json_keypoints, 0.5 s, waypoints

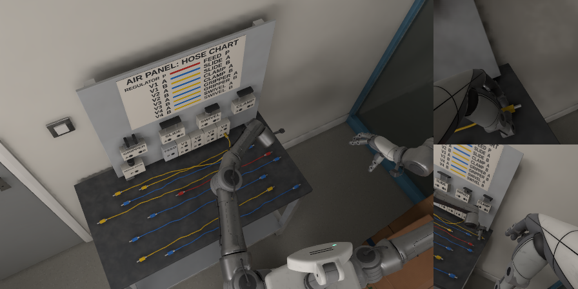R 456 -299 396, 16 24 -96, 94 27 22, 104, tips 9 -10 133, 25 112 135, 6 113 135, -11 113 131. L 829 -59 5, 9 -32 -94, -95 -31 1, 0, tips 18 -40 121, 21 -62 122, 7 -49 68, -11 -47 60. Base. Camera -90 383 1598, 49 -11 -87, -17 -98 2
{"right": {"points": [437.0, -328.0, 510.5, 398.2, -315.3, 381.8, 514.1, -282.2, 409.6], "thumb": [8.8, -10.0, 133.1], "index": [24.8, 112.3, 134.9], "middle": [6.5, 112.7, 135.3], "ring": [-11.4, 113.1, 131.3]}, "left": {"points": [818.4, -20.9, 118.5, 820.0, -62.3, 5.4, 839.0, -56.1, 5.1], "thumb": [18.0, -39.7, 120.9], "index": [20.6, -62.0, 121.7], "middle": [7.0, -48.6, 67.6], "ring": [-11.2, -46.6, 60.4]}, "base": [0.0, 0.0, 0.000]}

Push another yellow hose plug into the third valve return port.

{"right": {"points": [436.1, -327.8, 511.0, 397.5, -315.3, 382.2, 513.3, -282.2, 410.1], "index": [24.9, 112.2, 134.9], "middle": [6.5, 112.7, 135.4], "ring": [-11.4, 113.1, 131.4]}, "left": {"points": [786.9, 6.9, 161.7, 789.5, -48.2, 54.7, 807.1, -39.0, 52.2], "thumb": [17.9, -47.1, 118.0], "index": [20.2, -55.6, 118.2], "middle": [7.0, -49.6, 66.5], "ring": [-11.2, -47.1, 59.8]}}
